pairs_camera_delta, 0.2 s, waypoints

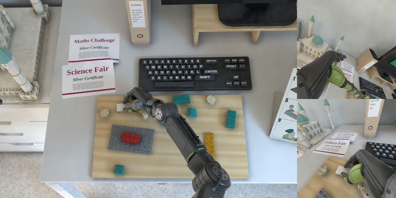R -86 22 1493, -65 37 67, -10 -90 42, 7, tips 16 29 124, 16 59 125, 6 43 71, -10 40 64, -21 39 58. L -452 -38 1142, 86 -21 47, 43 79 -44, 96, tips 15 12 123, 21 -106 124, 4 -106 125, -13 -107 122, -28 -104 102. Base. Camera 1395, -5 -41 -91

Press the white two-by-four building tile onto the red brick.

R: position x=+0 y=+0 z=+0 rotation rx=-0.4 ry=+0.2 rz=+0.1 grip=-7 thumb thumb_x=+0 thumb_y=+10 thumb_z=-2 index index_x=+2 index_y=-10 index_z=-3 middle middle_x=+0 middle_y=+0 middle_z=-3 ring ring_x=+0 ring_y=+0 ring_z=-3 little little_x=+1 little_y=+1 little_z=-3 | L: position x=+0 y=+0 z=+0 rotation rx=+0.1 ry=-0.1 rz=+0.0 | base forward=+0 left=+0 turn_left=+0.0
